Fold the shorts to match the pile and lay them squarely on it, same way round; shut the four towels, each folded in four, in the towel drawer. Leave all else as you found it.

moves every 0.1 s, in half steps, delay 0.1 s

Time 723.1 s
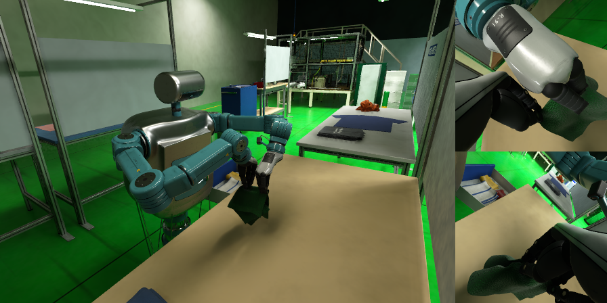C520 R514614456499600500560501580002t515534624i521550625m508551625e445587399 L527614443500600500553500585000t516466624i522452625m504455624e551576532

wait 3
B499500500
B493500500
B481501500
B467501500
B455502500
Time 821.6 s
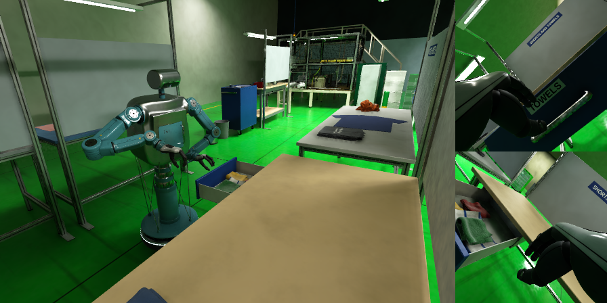C520 R430639568529595493593470478028t515525625i521568625m504568626e326605547 L463681653562564455448577537040t515480625i521426625m504426626e467637731

hold
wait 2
L502508495
L504516491
L507524487
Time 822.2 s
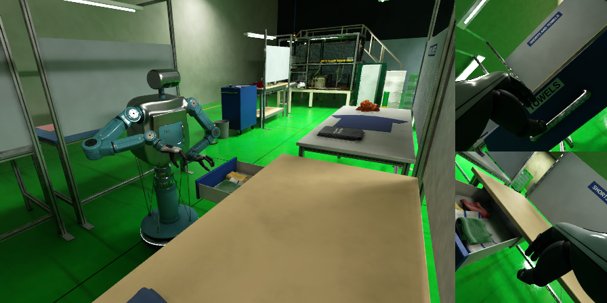C520 R430639568529595493593470478028t515525625i521568625m504568626e326605547 L463682653562564455448577538040t515480625i521426625m504426626e466638730

L510528484500498500500
L513530482
L516528483
L519526484
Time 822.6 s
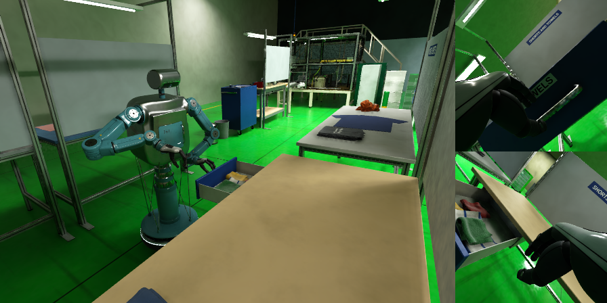C520 R430639568529595493593470478028t515525625i521568625m504568626e326605547 L466688649563564456448577537040t515480625i521426625m504426626e465641726

L519524484
L518520487
L515514490
L510506493
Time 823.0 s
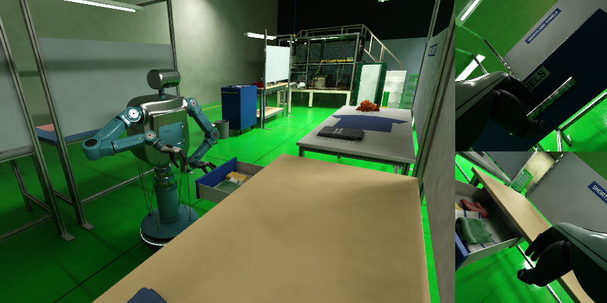C520 R430639568529595493593470478028t515525625i521568625m504568626e326605547 L469693646563564456448577537040t515480625i521426625m504426626e464641724

L503502496
hold
hold
Lt500495500i500502500m500503500
Lt500492500i500504500m500506500
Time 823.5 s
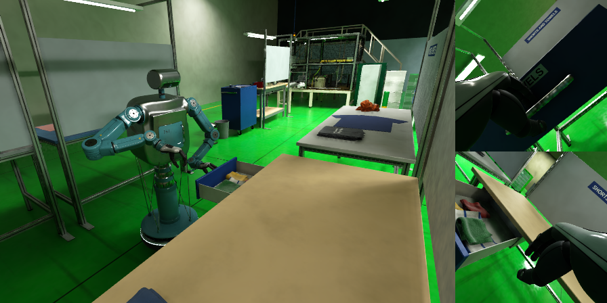C520 R430639568529595493593470478028t515525625i521568625m504568626e326605547 L470694645563564456448577537039t515480625i521426625m504426626e464641723

Li500504500
Lt500494500i500504500m500506500
Lt500495500i500504500m500506500
Lt500495500i500504500m500506500
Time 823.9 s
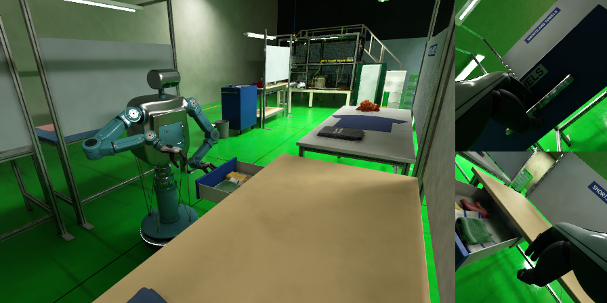C520 R430639568529595493593470478028t515525625i521568625m504568626e326605547 L470694645563564456448577537025t515472625i521431625m504433626e464641723

Lt500495500i500504500m500506500
Lt500495500i500504500m500506500
Lt500495499i500505500m500506499
Lt500494499i500505500m500506499
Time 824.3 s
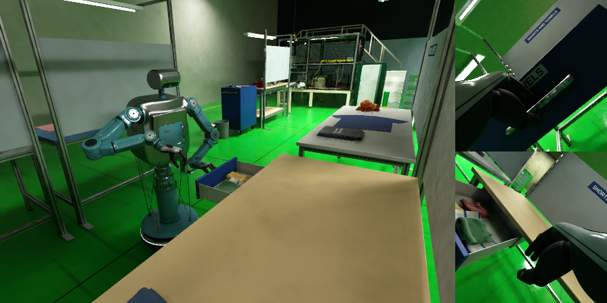C520 R430639568529595493593470478028t515525625i521568625m504568626e326605547 L470694645563564456448577537012t515466625i521436625m504441626e464641723

Lt500495500i500505500m500505500
Lt500501500i500505500m500502500
Li500505500m500499500
Li500505500
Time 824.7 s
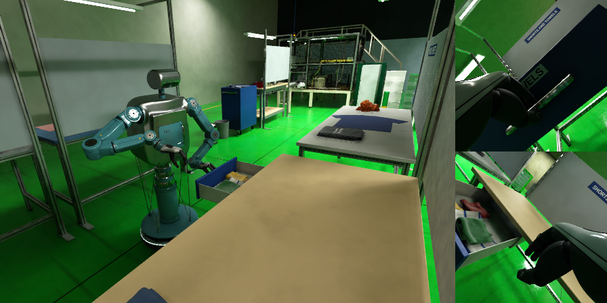C520 R430639568529595493593470478028t515525625i521568625m504568626e326605547 L470694645563564456448577537005t515464625i521443625m504445626e464641723

Li500505500
Lt501493498i500505498m500503499
Lt502479492i499513493m500508496
Lt504467484i498521489m500512494
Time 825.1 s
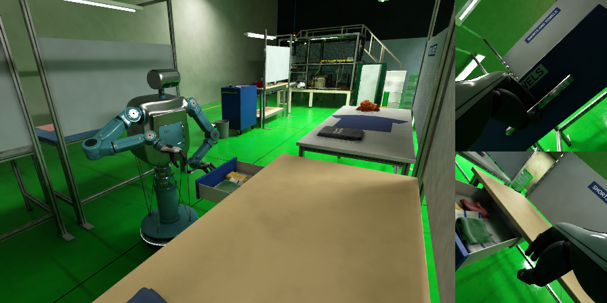C520 R430639568529595493593470478028t515525625i521568625m504568626e326605547 L470694645563564456448577537003t515463624i521446626m504445625e464641723

Lt504466482i498523488m501512494
Lm501510495
L496494502500500500500
hold
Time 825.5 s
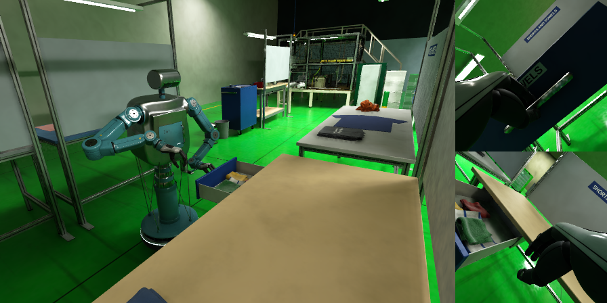C520 R430639568529595493593470478028t515525625i521568625m504568626e326605547 L471695645562565456447576537000t516458622i522448624m505450623e464642723

Lt504470484m500507496
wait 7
L499492498
L506492495
L513492489
L518490487t504468483
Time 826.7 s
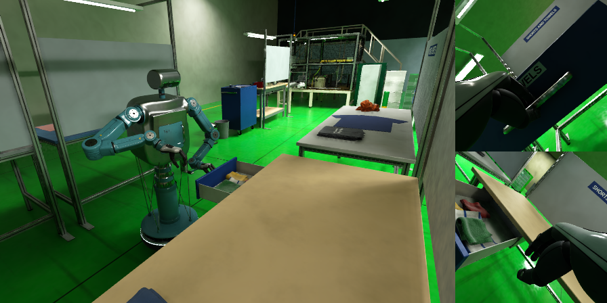C520 R430639568529595493593470478028t515525625i521568625m504568626e326605547 L471695645562565456447576538000t515458622i521450623m505452622e465641723

L523490484m500506497e515492490
L529488481e518492487
L533486477
L538488474
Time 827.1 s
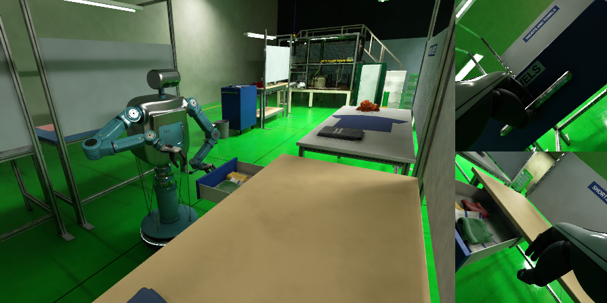C520 R430639568530595493593470478028t515525625i521568625m504568626e326605547 L474695643562565456447576538000t514459623i521453623m504454621e466641721

L537488475
Lt506467482
Li498517491
hold
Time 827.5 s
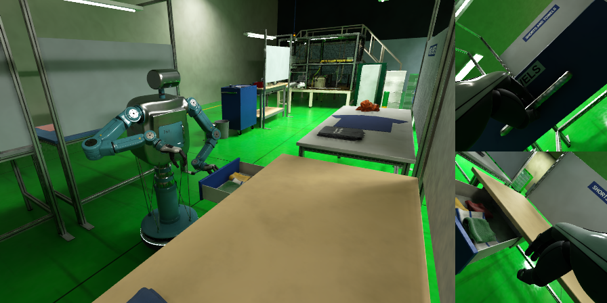C520 R430639568530595493593470478028t515525625i521568625m504568626e326605547 L478695640562565456447576538000t514459623i521453623m504454621e467640720

L500500500500500500500
Li499516490
Lt505469482
Lt505471482
Li500517490m500504497
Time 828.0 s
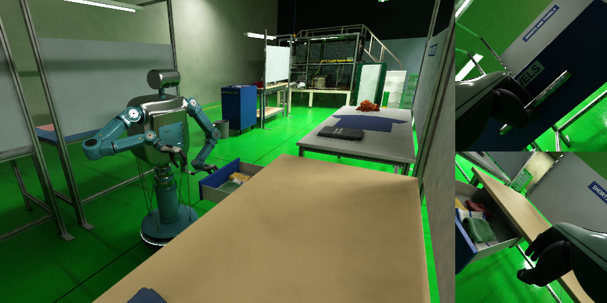C520 R430639568529595493593470478028t515525625i521568625m504568626e326605547 L478696640562565456447576538000t513457622i520451623m504453622e467641720

L505496497m500505497
L508496494t506471483i500518490
L513494491t506470484
L521494487
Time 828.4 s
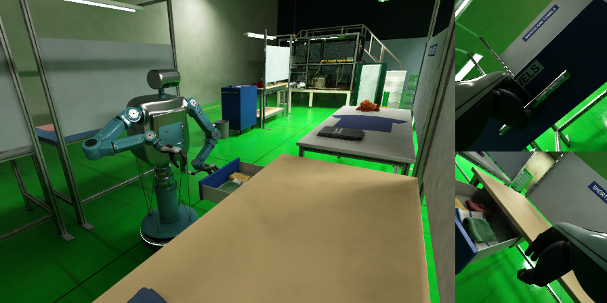C520 R430639568529595493593470478028t515525625i521568625m504568626e326605547 L478696640562565456447576538000t513457621i520451623m503454621e467641720

L525494483m502505498
L530492480i500518490
L530490479t506473486i500515492m501503498
L535490476t506468483i500517490m500503498
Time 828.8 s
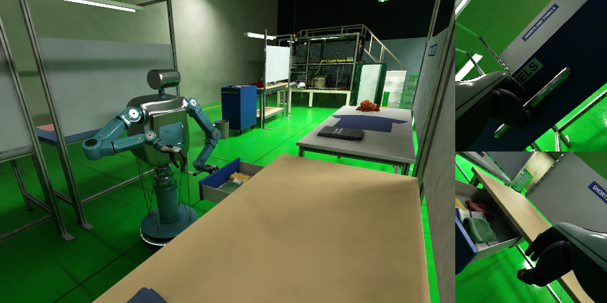C520 R430639568530595493593470478028t515525625i521568625m504568626e326605547 L482696638562565456447576538000t514459622i520452623m504455621e468640719

L538490472i500518490
L539490471
L541490471i499518490m501503498
L543490470e519488479
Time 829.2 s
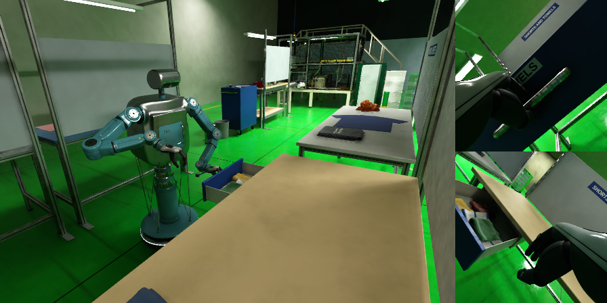C520 R430639568530595493593470478028t515525625i521568625m504568626e326605547 L487696634562565456448576538000t513458622i520452623m503456621e469640716

L543490470e519488479
L543488470e517490480
L543488470
L543488470
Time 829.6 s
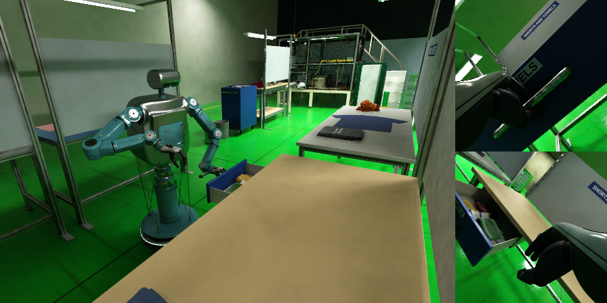C520 R430639568529595493593470478028t515525625i521568625m504568626e326605547 L494696629562564456448576538000t513458622i521453623m504456621e471639713

L543490470
L543488470
L542488468
L542488468
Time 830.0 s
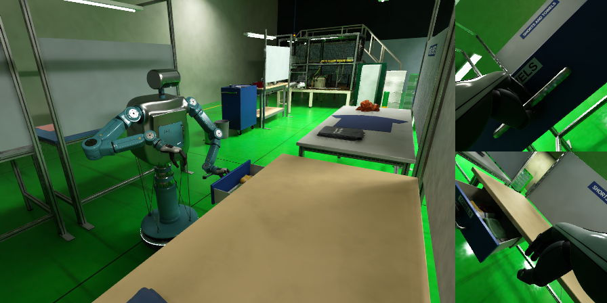C520 R430639568529595493593470478028t515525625i521568625m504568626e326605547 L501696624562564456448576538000t513458622i521453623m504456621e472638709

L542488468
L542488468
L542488468498498501500
L542488468e513490471
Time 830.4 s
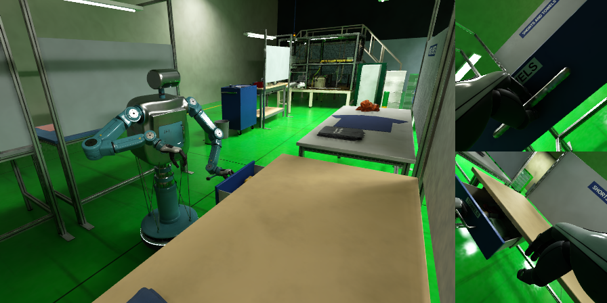C520 R430639568529595493593470478028t515525625i521568625m504568626e326605547 L507697620563564456448577538000t513458622i521453623m503456621e473638705

L540488469
L542488468
L542488468
L542488468
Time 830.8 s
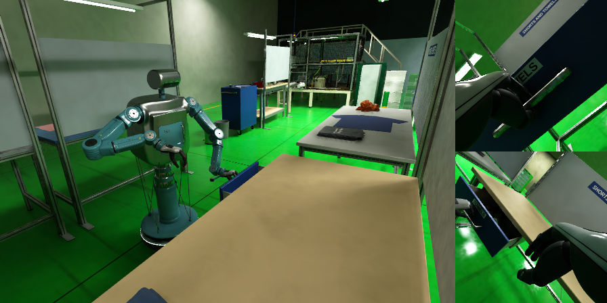C520 R430639568529595493593470478028t515525625i521568625m504568626e326605547 L514697615563564456448577537000t513458622i521453623m504456621e474637700

L540488469
L540488469
L540488469
L537488471
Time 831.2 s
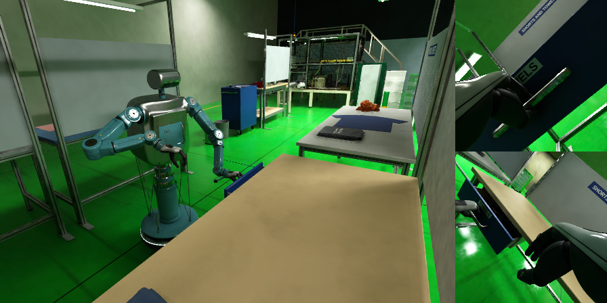C520 R430639568529595493593470478028t515525625i521568625m504568626e326605547 L521697611563564456448577537000t513458622i521453623m504456621e474636695

L535488471
L533488472
L530488476
L527488478
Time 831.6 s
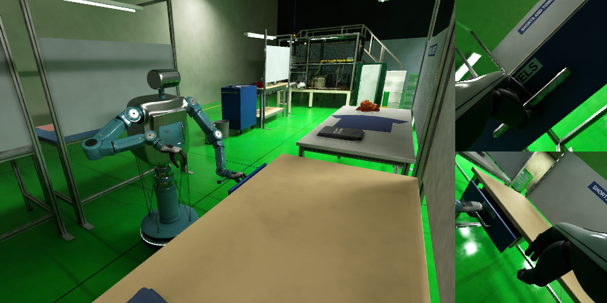C520 R430639568529595493593470478028t515525625i521568625m504568626e326605547 L526697607563564456448577537000t513458622i521453623m504456621e473636689

L525488479
L523488479
L520488481
hold
